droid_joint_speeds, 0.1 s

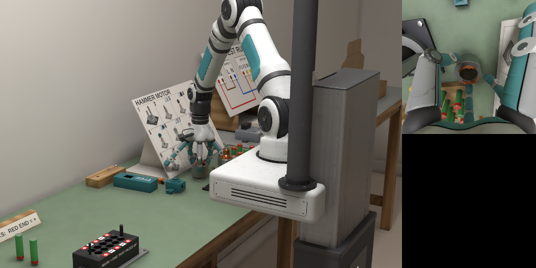R joints 33 37 105 0 37 26, 498 -287 898, 0 0 -100, 51 -86 0, 67, tips 0 -41 146, 113 -37 129, 25 34 146, -24 33 147, -112 -36 130. Torso joints 722. Base. Camera -582 1463 1594, 50 -82 -27, -85 -52 0

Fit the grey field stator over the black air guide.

[0.00, 0.00, 0.00, 0.00, 0.00, 0.00, 0.62, 0.000, 0.024, 0.000, 0.000, 0.000, 0.000, 0.000, 0.000, 0.000, 0.011, -0.015, 0.000, 0.000, 0.000, 0.000, 0.000, 0.000, 0.000, 0.00]
